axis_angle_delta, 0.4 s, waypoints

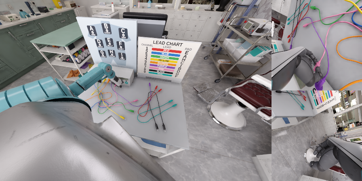R 429 -339 178, 24 -34 -91, 82 57 0, 24, tips 15 27 124, 21 66 125, 4 66 125. L 389 549 33, 12 52 -84, -45 79 42, 2, tips 18 -35 106, 20 -58 107, 7 -46 62. Base. Head 43 50. Camera 110 53 601, 47 44 -76, 68 -73 0

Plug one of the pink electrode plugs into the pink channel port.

right position: 0.0 0.0 0.0; thumb: 0.0 0.0 0.0; index: 0.0 0.0 0.0; middle: 0.0 0.1 0.0
left position: 0.1 -0.1 0.0; gripper: 0.0; thumb: 0.1 -0.7 -0.3; index: 0.0 0.8 -0.5; middle: 0.0 0.1 0.1
